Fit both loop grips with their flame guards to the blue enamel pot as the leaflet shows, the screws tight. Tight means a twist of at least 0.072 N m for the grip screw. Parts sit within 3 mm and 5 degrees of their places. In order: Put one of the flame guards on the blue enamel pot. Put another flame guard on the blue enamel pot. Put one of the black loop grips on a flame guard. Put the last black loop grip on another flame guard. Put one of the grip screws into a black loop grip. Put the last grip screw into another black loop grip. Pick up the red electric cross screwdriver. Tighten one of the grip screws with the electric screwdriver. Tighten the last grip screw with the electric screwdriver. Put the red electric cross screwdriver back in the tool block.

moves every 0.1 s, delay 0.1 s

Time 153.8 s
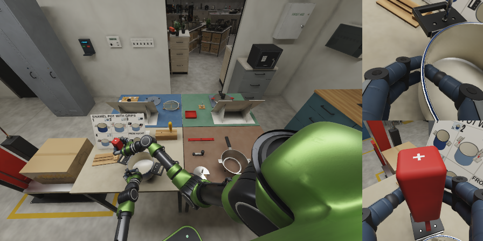C545 R405673368422542547551500586036t500474645i512527647m488527646e517653295 L416716344443558559572500570000t500508645i512494646m488493646e447660217

R501499499500496500500
R502499499500492500500
R502499500500489500500
R502499500500489500500
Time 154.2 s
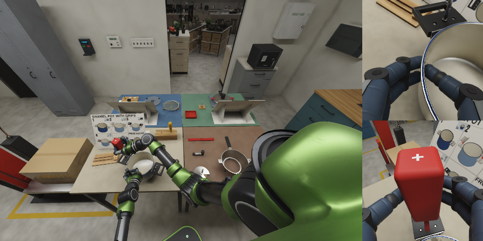C545 R405673368419542541545500589036t500473645i512526647m488526646e517652296 L416716344443558559572500570000t500508645i512494646m488493646e447660217

R501499500500490500500
R501498499
R501497499
R501495499
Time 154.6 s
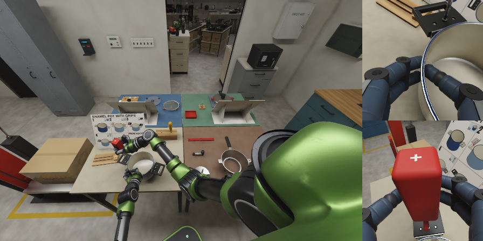C545 R405673368415542532536501593036t500472645i512525646m488525646e515650301 L416716344443558559572500570000t500508645i512494646m488493646e447660216

R501493499t500524492m500481493
hold
R501495498
hold
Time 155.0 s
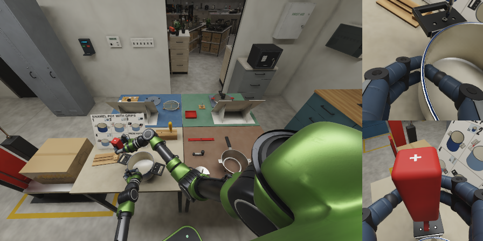C545 R405671368415542532536501593036t500472645i512525646m488525645e515650301 L416716344443558559572500570000t500508645i512494646m488493646e447660216

hold
hold
R501489499
R504479498
R516473494500501500500
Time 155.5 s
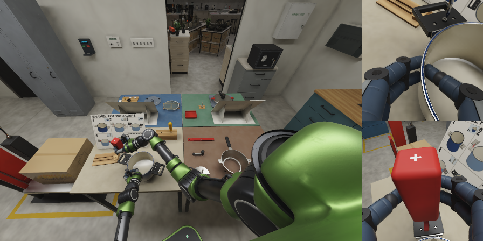C545 R405671368415542532536500593036t500472645i512525646m488525645e515650301 L416716344443558559572500570000t500508645i512494646m488493646e447660216

R531476490500503500500
R547484484500505500500
R557491481500506501500
R563496479500506501500
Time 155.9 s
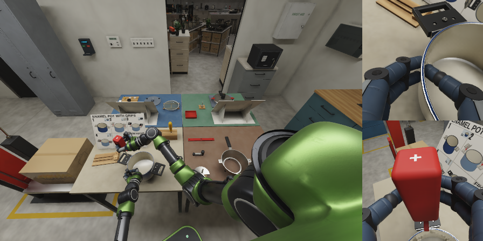C545 R414663366416543535538500592036t500472645i512525646m488525645e521653296 L416716344443558559572500570000t500508645i512494646m488493646e447660216

R565498479500506501500
R565499480500507501500
R564499480500507501500
R561499481500506501500
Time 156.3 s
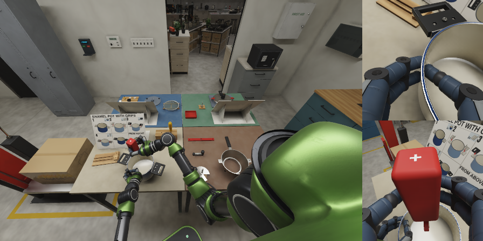C545 R436662359419542541545501589036t500472645i512525646m488525645e535659281 L416716344443558559572500570000t500508645i512494646m488493646e447660216

R556499482500505501500
R545499485500505501500
R533500488
R519499493
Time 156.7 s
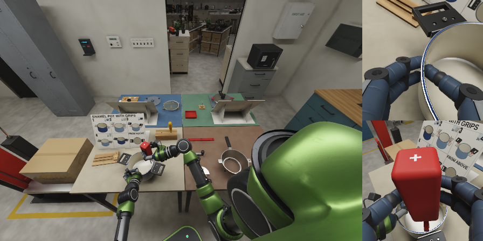C545 R455662353422541546551502586036t500472645i512525646m488525645e544661267 L416716344443558559572500570000t500508645i512494646m488493646e447660217

hold
R502499498
hold
hold
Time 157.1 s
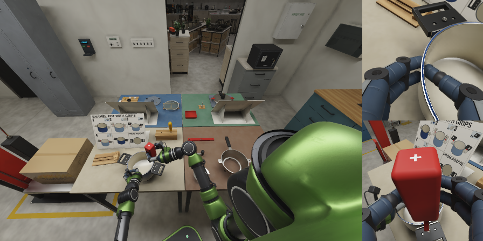C545 R460662352422541547553502585036t500472645i512525646m488525645e545660263 L416716344443558558572500570000t500508645i512494646m488493646e447660217

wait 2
R500505499
R500512499
R500517499
R500518499
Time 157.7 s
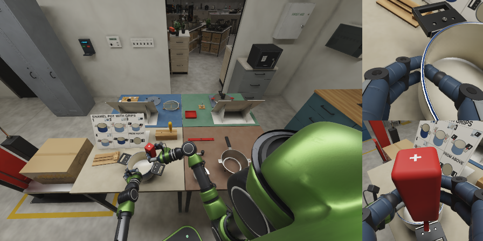C545 R460664352422541547553502585036t500472645i512525646m488525645e545660263 L416716344443558558572500570000t500508645i512494646m488493646e447660217

R500514499
R500510499
hold
R501501498
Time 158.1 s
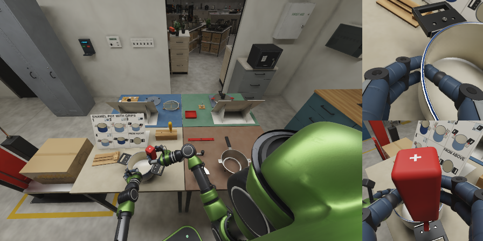C545 R459670352422541547553502585036t500472645i512525646m488525645e546660262 L416716344443558558572500570000t500508645i512494646m488493646e447660217

hold
hold
hold
R501501499
R500503499
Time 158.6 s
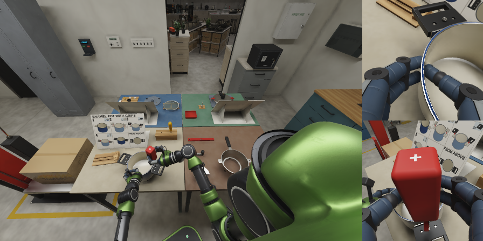C545 R459670352422541547553502585036t500472645i512525646m488525645e546660262 L416716344443558558572500570000t500508645i512494646m488493646e447660217

R500504499 Lt500481490i500514493m500515493
R500504499
R501505499
R501506499
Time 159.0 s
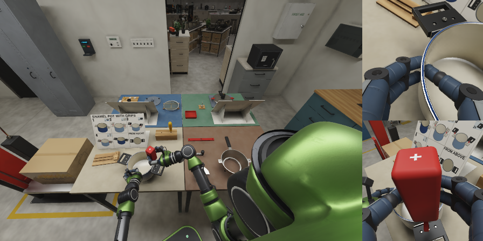C545 R459671352422541547553502585036t500472645i512525646m488525645e546660262 L416716344443558559572500570000t500508645i512494646m488493646e447661217

Ri500480494m500482495
hold
hold
hold
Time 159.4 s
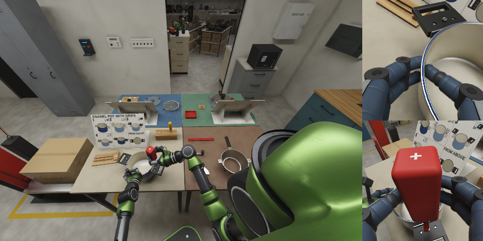C545 R459672353422540548553502585036t500472645i512525646m488525645e546660262 L416716345443558559572500570000t500508645i512494646m488493646e446661218

hold
hold
hold
hold
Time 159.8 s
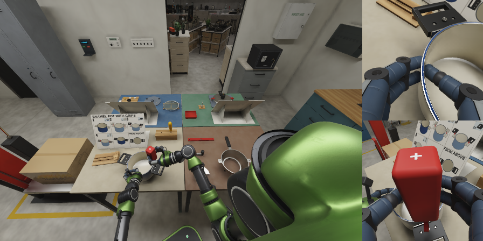C545 R459672353422540548553502585036t500472645i512525646m488525646e546660262 L416716345443558559572500570000t500508645i512494646m488493646e446661218

hold
R501505498
R501505498500501499500
hold
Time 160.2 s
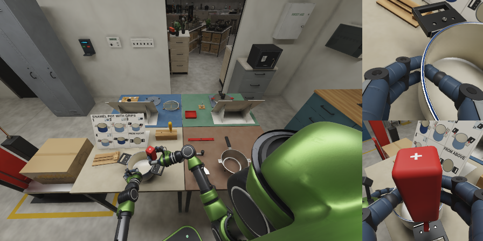C545 R459672353422540547553502585036t500472645i512525646m488525646e546660262 L416716345443558559572500570000t500508645i512494646m488493646e446661217

hold
hold
hold
hold
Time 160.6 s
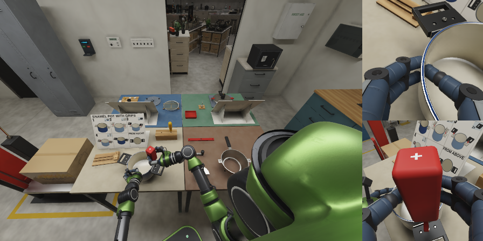C545 R459672353422540548553501585036t500472645i512525646m488525646e546660262 L416716345443558559572500570000t500508645i512494646m488493646e446661217

hold
hold
R500504499
hold
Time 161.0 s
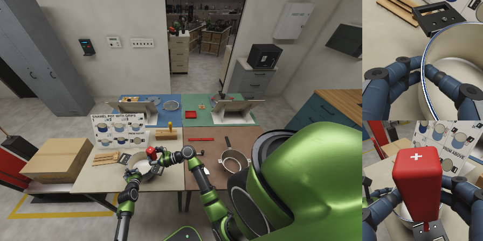C545 R459672353422540548553502585036t500472645i512525646m488525646e546660262 L416716345443558558572500570000t500508645i512494646m488493646e446661217

hold
hold
R501503498
hold
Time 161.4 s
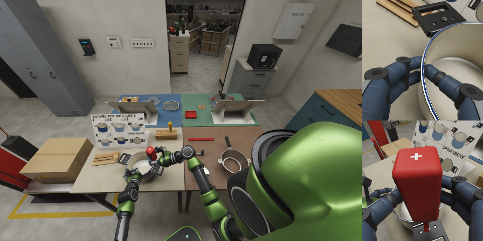C545 R459672353422540548553502585036t500472645i512525646m488525646e546660262 L416716345443558558572500570000t500508645i512494646m488493646e446661217

hold
hold
hold
hold
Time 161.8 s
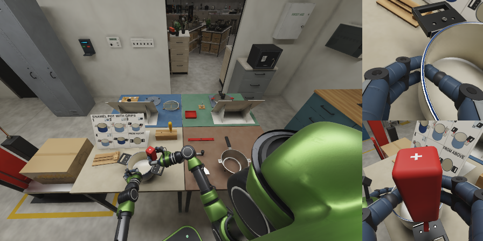C545 R459673353422540548553501585036t500472645i512525646m488525646e546660262 L416716345443558558572500570000t500508645i512494646m488493646e446661217

hold
R500503499
hold
hold
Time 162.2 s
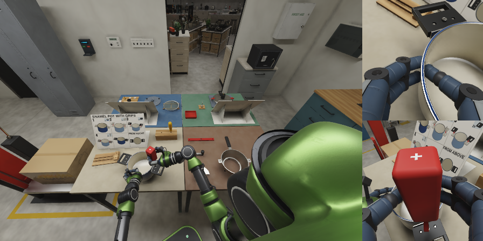C545 R459673353422540548553502585036t500472645i512525646m488525646e546660262 L416716345443558558572500570000t500508645i512494646m488493646e446661217

hold
R501503498
hold
hold
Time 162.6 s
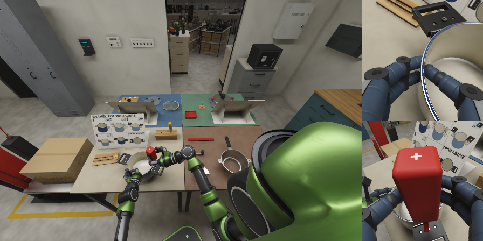C545 R459673353422540548553502585036t500472645i512525646m488525646e546660262 L416716345443558558572500570000t500508645i512494646m488493646e446661217

hold
hold
hold
R500503499
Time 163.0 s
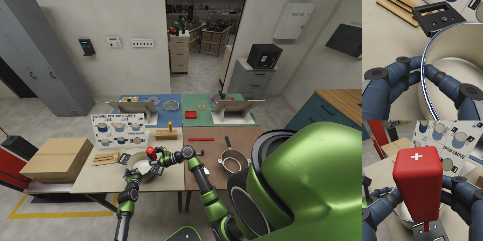C545 R459673353422540548553501585036t500473645i512526646m488526646e546660262 L416716345443558558572500570000t500508645i512494646m488493646e446661217

hold
hold
Ri500478492m500478493
hold
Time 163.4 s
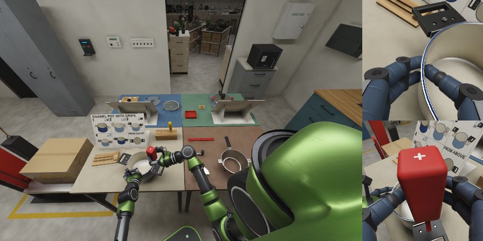C545 R459673353422540547552501585035t500475644i512527647m488528647e546660262 L416716345443558558572500570000t500508645i512494646m488493646e446661217

Rt500519494i500476491m500476491
hold
hold
hold
